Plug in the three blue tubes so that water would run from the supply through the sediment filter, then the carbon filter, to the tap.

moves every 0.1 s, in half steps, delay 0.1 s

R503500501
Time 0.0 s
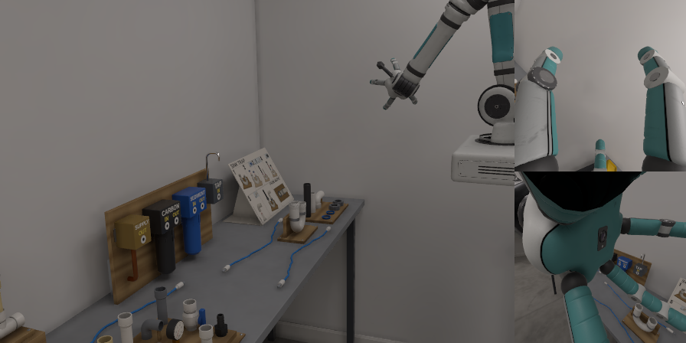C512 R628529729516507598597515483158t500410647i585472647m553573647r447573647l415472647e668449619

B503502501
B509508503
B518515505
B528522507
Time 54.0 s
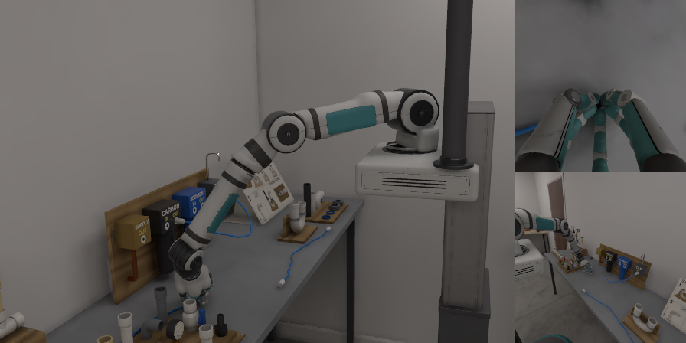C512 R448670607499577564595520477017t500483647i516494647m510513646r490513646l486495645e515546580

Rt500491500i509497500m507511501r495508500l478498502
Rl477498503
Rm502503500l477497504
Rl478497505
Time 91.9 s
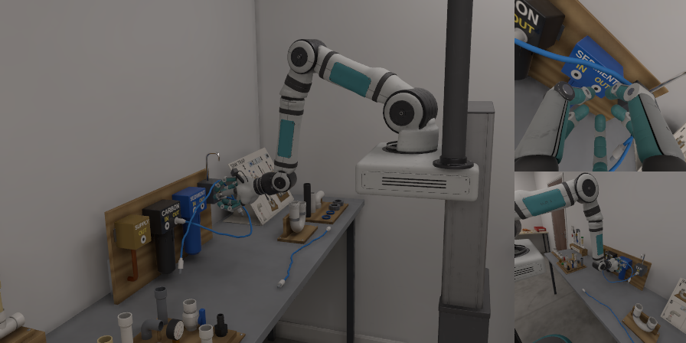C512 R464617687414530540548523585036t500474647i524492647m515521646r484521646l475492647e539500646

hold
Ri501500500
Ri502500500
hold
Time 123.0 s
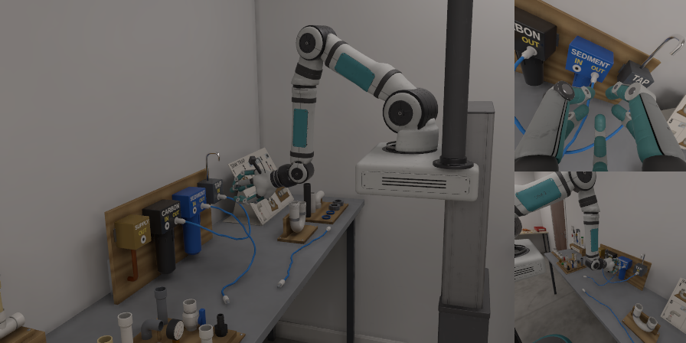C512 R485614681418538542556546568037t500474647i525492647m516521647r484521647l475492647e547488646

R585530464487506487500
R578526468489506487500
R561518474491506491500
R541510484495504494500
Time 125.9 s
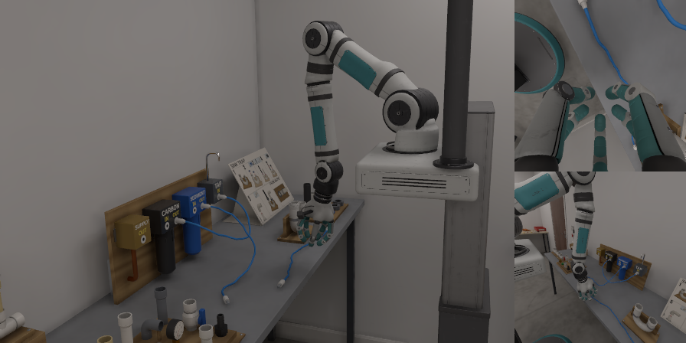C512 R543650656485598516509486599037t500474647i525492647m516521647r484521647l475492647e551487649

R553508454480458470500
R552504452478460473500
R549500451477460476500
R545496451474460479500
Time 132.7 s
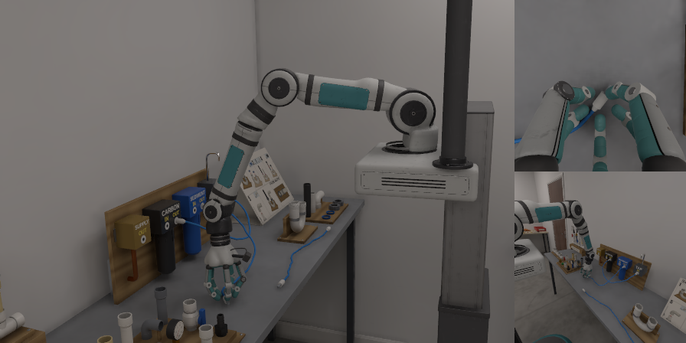C512 R470671605505598483400506502037t500474647i525492647m516521647r484521647l475492647e516520609

R501502502
R503504501
R503504501
R503504501
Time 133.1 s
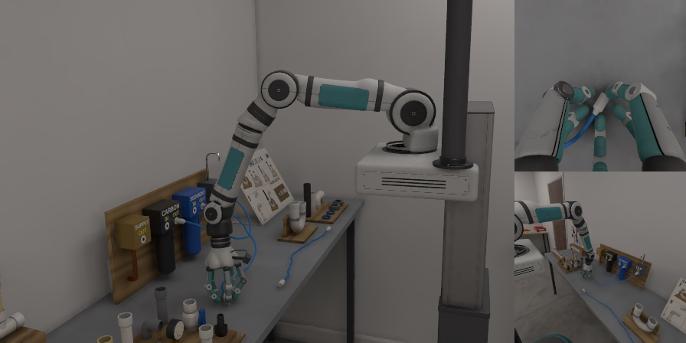C512 R469671605505598483400506502037t500474647i526492647m516521647r484521647l475492647e516521609

Ri499500500
R503504501
Rl500501499
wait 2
Rt500502500i500501500m499498500r502499500l501500500
Rt500505500m497496500r504496500l504501501
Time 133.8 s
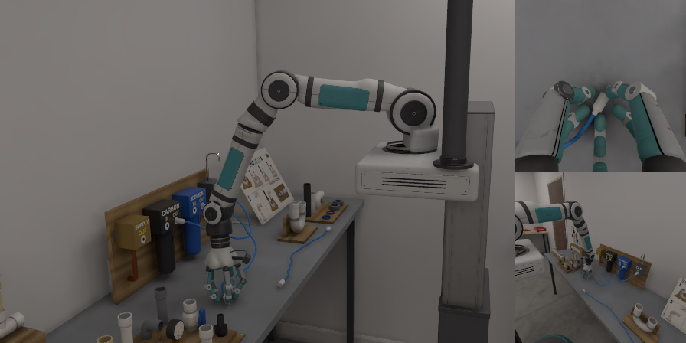C512 R469672605505598482400506503036t500474647i525491646m515521647r485520647l475492646e516521609

Rt500505500
Rt500505500i501500501m496496500r503496500l504501500
Rt500505500m496496500r503495500l505502500
Rt500505500m497495500r503495500l505502500
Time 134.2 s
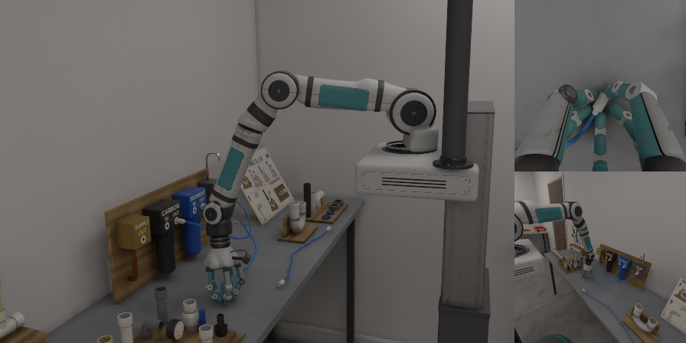C512 R469672605505598482400506503024t500480647i526491646m511516647r489516647l480494647e516521610

Rt500505500m497495500r503495500l505501500
Rt500505500m497495500r504495500l506502500
Rt500500499m496495499r501499499l501500499
Rm496495499
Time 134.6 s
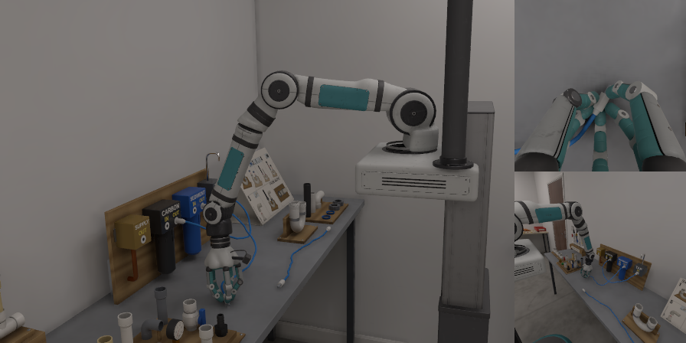C512 R469672605505598482400506503015t500483648i526491647m509511648r491513648l484495648e516521610

Rt500505498i497501499m497496498r504494497l506502497
Rt500510497i492503497m495493495r507490495l512504495
Rt500513495i487505495m493489492r510486492l517506492
Rt500512494i486505494m491488491r510486491l516505491
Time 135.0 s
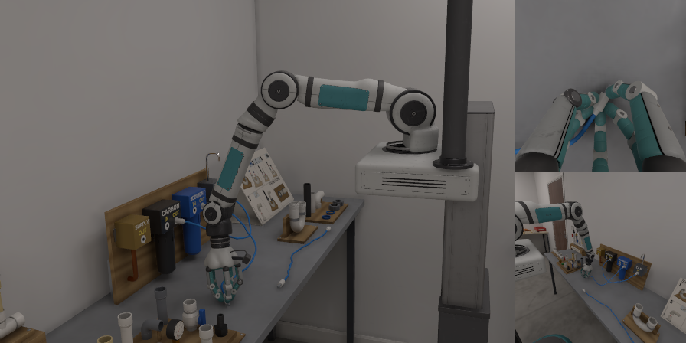C512 R469672605505598482400506503013t500485647i526491646m508511647r492512648l485495647e516521610

hold
R504504500t500512494r509486490
R504502500m491488491
R504492500
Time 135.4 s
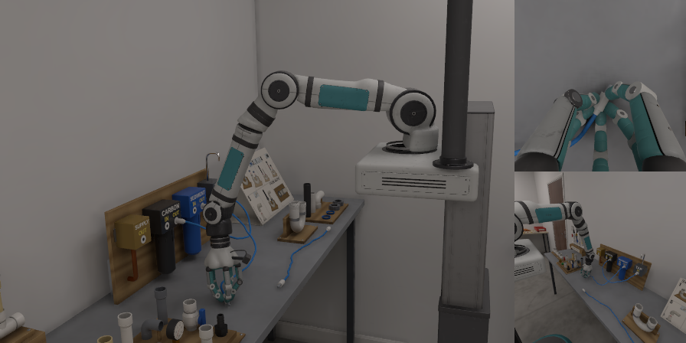C512 R469672605505598482400506503013t500485647i525492645m508510647r492512647l485495647e516521610

R504480500
R503460501
R503444501t500509495i494502498m493491494r506490494l510504495
R504452503
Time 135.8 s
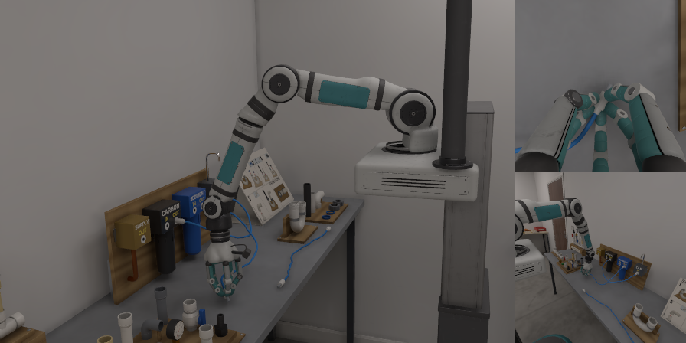C512 R469664605505598483400505503012t500485648i522493645m508510647r493512647l486495646e517514609

R504468503
R503484501
hold
hold
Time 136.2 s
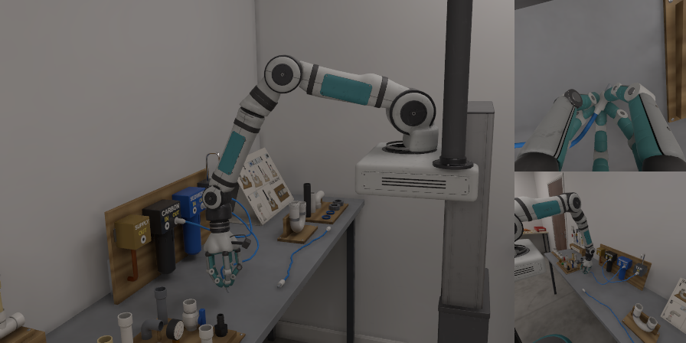C512 R469660605505598483400506503012t500485647i522493645m508510647r493512647l486495647e518510609

R503488501501508502500t500512493i489503495m490488490r509486491l514505491
R502476504502518504500t500522486i476508485m482476478r517475479l527510480
R499462507502532508500t500532475i464512471m475467461r524465462l539514463
R496454511503546510500t500534473i461513467m474465457r525464458l540514460
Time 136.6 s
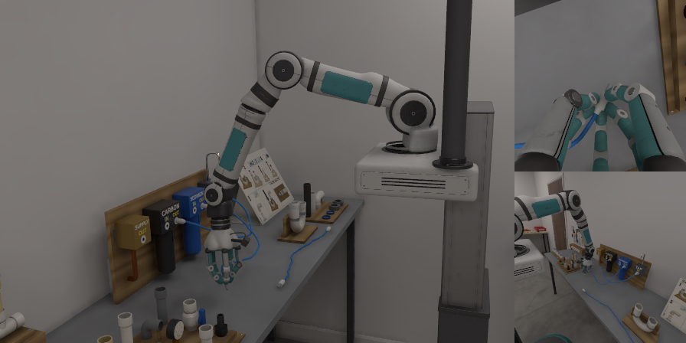C512 R469655606500599483401502517010t500486647i523493645m508510647r494511646l488495646e520505609

R493448517504554512500
R487448522502560513500t500534471i459513464m473464454r525463455l541514457
R484452526501562515500t500538466i455514457m472462446r527461447l543515450
R483458529499562516500t500540461i452515449m470460438r528459439l545516442
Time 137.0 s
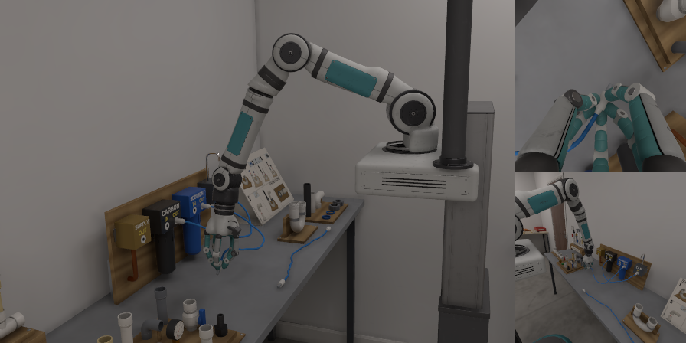C512 R465645611483598489419493558009t500487646i523493645m508510646r494510646l489496645e526494610

R481460530499562516500t500541459i451515446m470459434r528459436l546516439
R479462530500560518500
R478464531498560519500i451515445l545516440
R474466533496560520500
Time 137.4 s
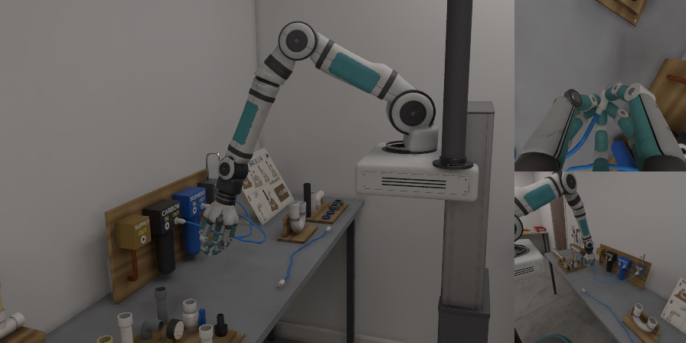C512 R459636618468595500456485589009t500487646i523493646m509510646r496510645l490496644e529488610

R472470534496560522500
R472472534496560522500
R470474535494558523500
R468478534493558526500
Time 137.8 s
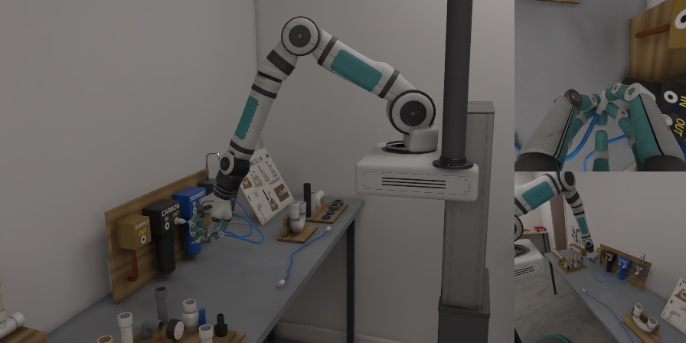C512 R452630626455588514503486599009t500487646i523493646m509510646r496510645l490496644e531486609

R463482534494558528500
R461484533492556529500
R462490530491550527500
R464496527493544526500
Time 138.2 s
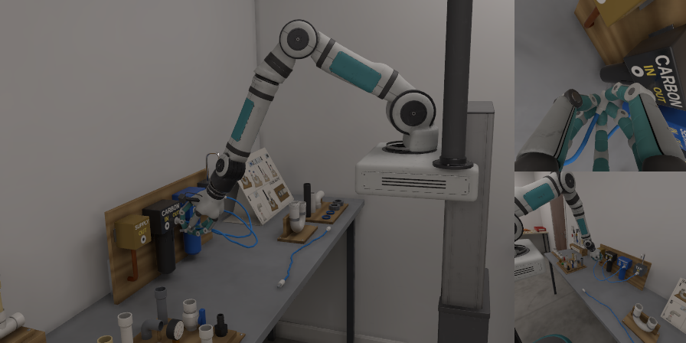C512 R443627633447579530545497589009t500487646i523493646m509510646r496510645l490496644e528489608

R474500520496532520500t500539463i452515449m469460439r526460442l544515445
R485502510497518513500t500536468i454514456m470462446r525461450l542515452
R493498504498508505500t500533472i458513462m472464454r523464457l539514459
R501498502t500532475i460513466m473466458r523465461l537513463
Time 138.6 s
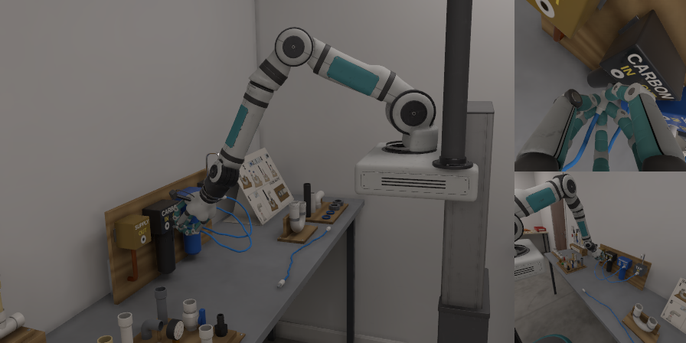C512 R438627636445575537560505580009t500487646i523493646m509510647r495510645l490496644e526493607

hold
R503498501501500502500
hold
hold
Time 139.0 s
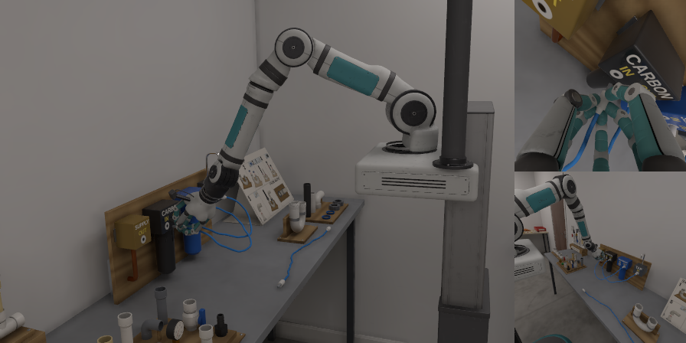C512 R438627636444574537560505580009t500487646i524493646m509510647r495510645l490496644e526493606

hold
R496496504499502498500t500530477i462512469m474467461r521467464l535513466
R487496509498504496500t500525483i468510477m478472471r518471473l530511475
R483496511496504497500t500521486i473508482m481476477r515476479l525509481
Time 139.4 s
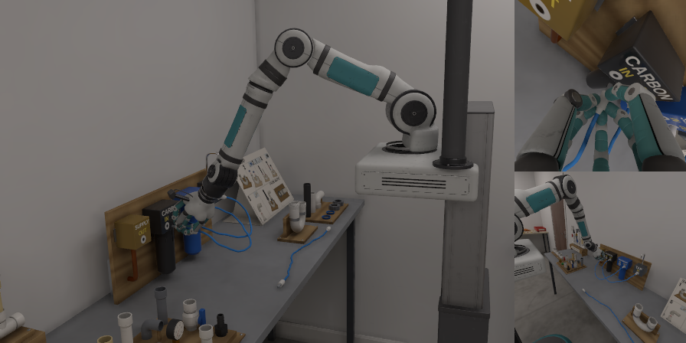C512 R436627637446575538561504579009t500487646i524493646m509510647r495510645l490496645e525494607

R485496510496504497500t500519489i477507486m483479481r513479483l521508485
R487496506t500517490i480506488m484481484r511481486l519507487
R491496504t500516491i482506490m486483486r510482487l517507488
R498500505t500515492i483505491m487484487r510483489l516507490
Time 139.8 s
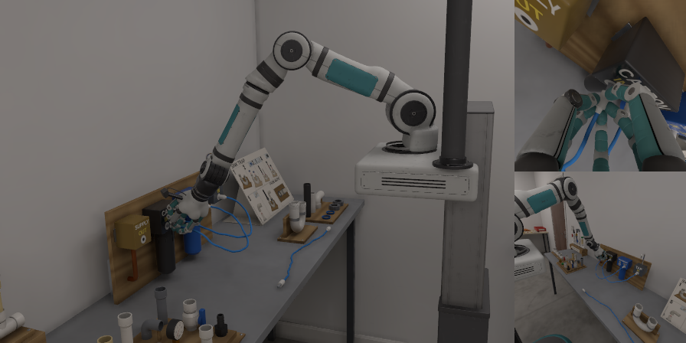C512 R433627638448577537563505578010t500486647i524493646m509510647r495510646l489495645e524495607

R501502506r510483488l517507489
R499504507t500516491i482506490m486483486r511482487l518507488
R500502504t500513493i486505493m488486489r509485490l514506491
R499498503t500514492i485505492m488485488r509484489l515506490
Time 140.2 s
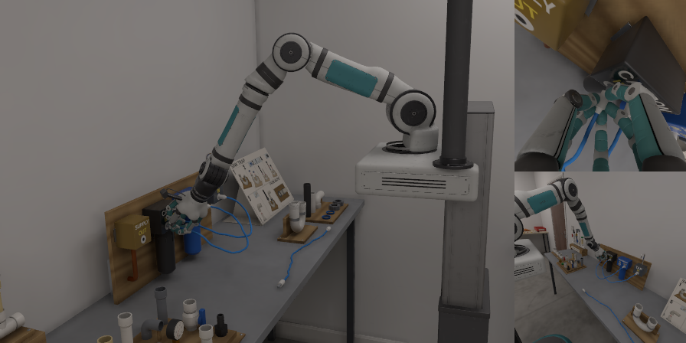C512 R432627639447576537562505578011t500486647i524493646m509510647r495511646l489495646e524496608

R496498504t500515491i483505491m487484487r510483488l517507489
R496496504t500516490i481506490m486482485r511481486l519507487
Rt500517490i481506489m485481484r512481485
Rm485481485
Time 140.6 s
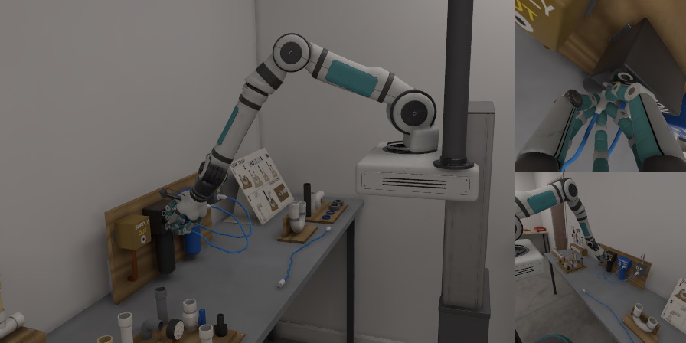C512 R432627639448576537562505578011t500486647i523493646m509510647r494511646l488496646e524497608

Ri481506490
R497498504501500502500
R498496505503500505500
R498496505504498509500
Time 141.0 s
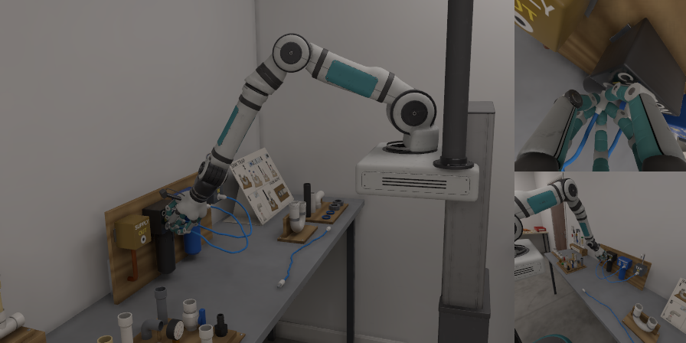C512 R432627639446575538562505578011t500486647i523493646m509510647r494511646l488496646e524497608

R496496504506498517500
R494494505509496522500
R494492505512494530500
R492492506515494535500
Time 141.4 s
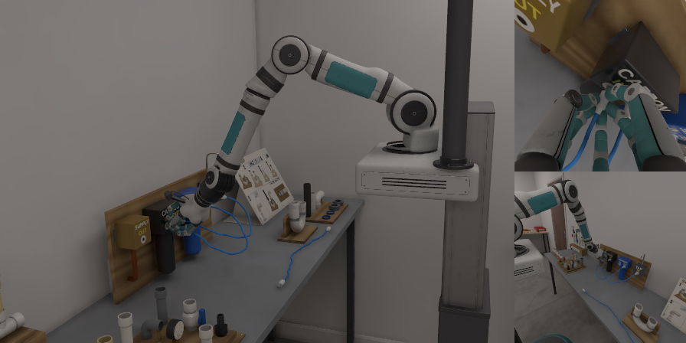C512 R432628639435565540559508580011t500486647i523493646m509511647r494511646l488496645e523499608

R491490504514494538500
R489490505515494539500
R489490505516492541500
R487494504515492539500
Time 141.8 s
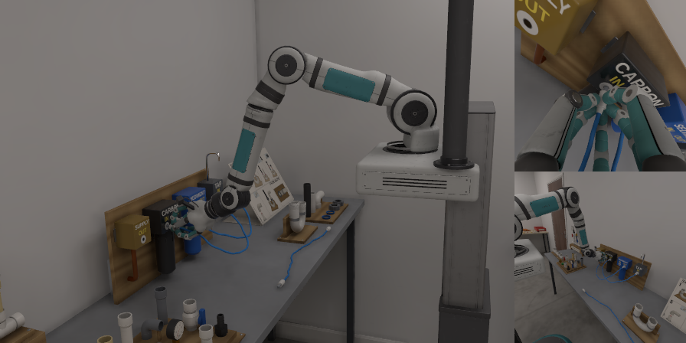C512 R432628640422545543553513584011t500487647i517495643m509511648r495511646l489496645e520505608

R487492504513494536500t500516491i489503494r511481487
R487490504513494531500
R491494504510496524500
R497494504506498517500
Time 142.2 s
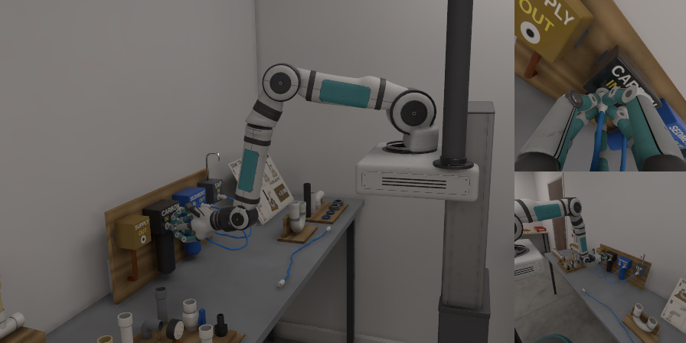C512 R431628640412520542545516588009t500487647i517495643m507512647r495509645l491497644e516518609

R497492504503498510500
hold
hold
hold
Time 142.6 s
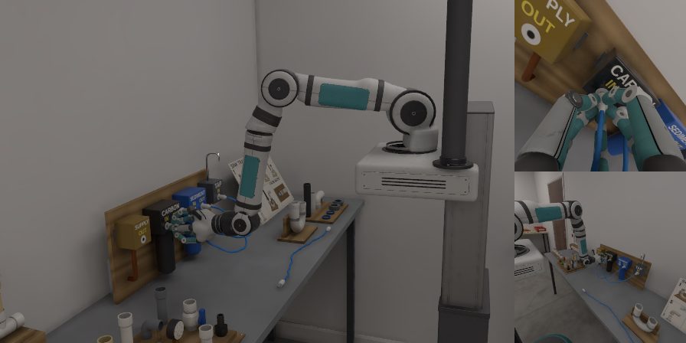C512 R431628640411517542544517588008t500487647i517495643m506512647r495508645l491497644e516520610

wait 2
Rt500526481i475508481m480469469r519473472l529510475
Rt500538466i461512461m472459444r526463448l541514452
R496492502t500541459i458513452m471458434r527461438l543515443
hold
R498496501502506504500t500539461i457512452m474457436
R496498500501512506500r527462440l541515446
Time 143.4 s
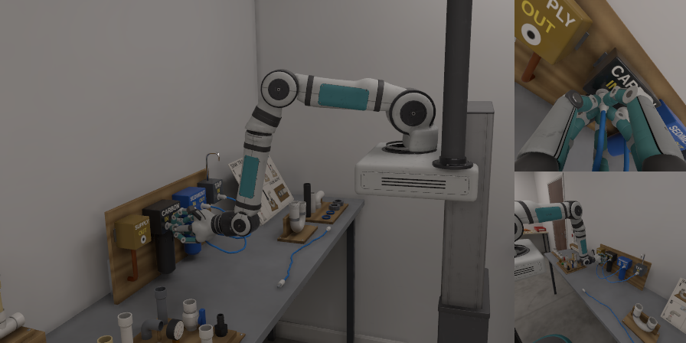C512 R430628640411516542545517588005t500489645i518497642m503511646r496507644l494497642e515521609

R488498504
R479498511
R470496517
R464496518
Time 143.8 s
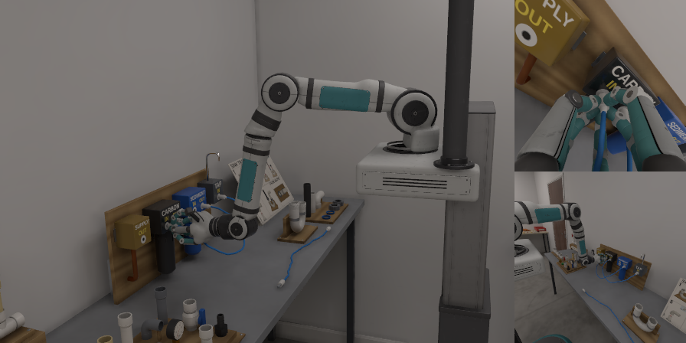C512 R429628640412514546548517586005t500489645i518497642m503512646r495507644l494497642e515523607

R466496517500502500500
R468496516
Ri457511454m474457436l541514445
hold
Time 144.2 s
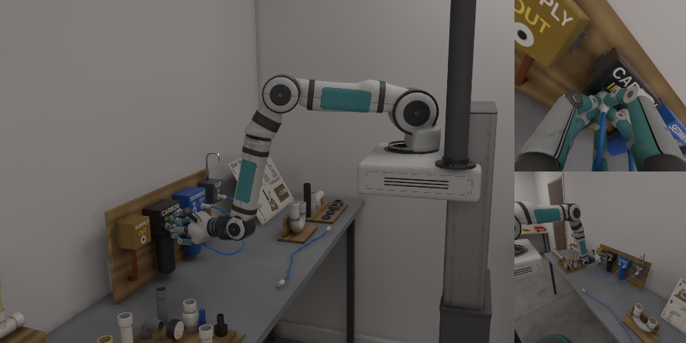C512 R428629640413514547549517586005t500490644i518498642m503512646r495507644l494497642e515524607

R476494514t500537465i458510457m475458439r527463443l540514449
R483496511t500533471i462509465m477460449r525465453l537513458
R492496506t500529477i467507473m479463459r523469462l533512467
R502496504t500525482i472506480m482467468r520473471l528510475
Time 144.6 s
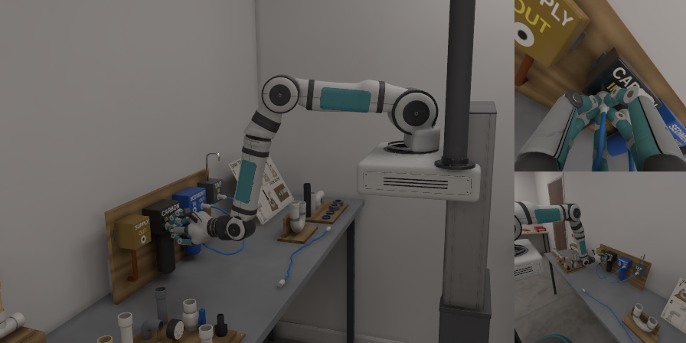C512 R428629640413514547549517586005t500489645i518498642m503512646r495507644l494497642e515524607

R509498500t500520487i478504487m486472477r516478479l522508483
R509498500t500517490i483503491m488476482r514482484l518507487
Rt500516490i484502491m489478483r512483485l516507488
Rt500514492i487502494m490481486r510486489l513506491
Rt500515491i486502493r511485488l514506490
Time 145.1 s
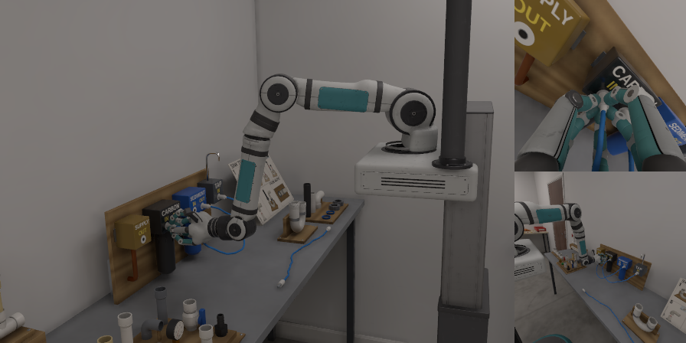C512 R429629640413514547549517586007t500488646i519496643m504512647r495507645l493496643e515523607

Rt500511493i490502495m492485490r508489491l511505493
Rt500504498i496501498m497495497r503496497l504502498
Rt500500499i500500499m500500499r500500499l500500499
Rt500500499i500500499m500500499r500500499l500500499
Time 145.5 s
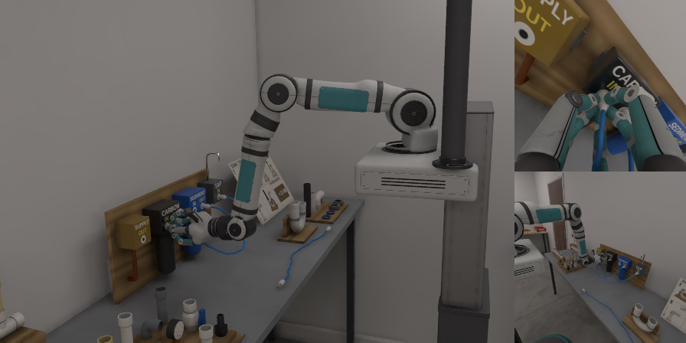C512 R429629640413514547549517586010t500486647i520496644m505514648r494508645l492496644e515523607

Rt500500499i500500499m500500499r500500499l500500499
Rt500500499i501500500r500500499l499500500
Rt500498500i502499500m501501499r499502500l498500500
Rt500494500i508496501m505505499r495507500l492498501
Rt500490500i512494502m508507499r492511501l487497502
Ri510495503m508506500l488497502
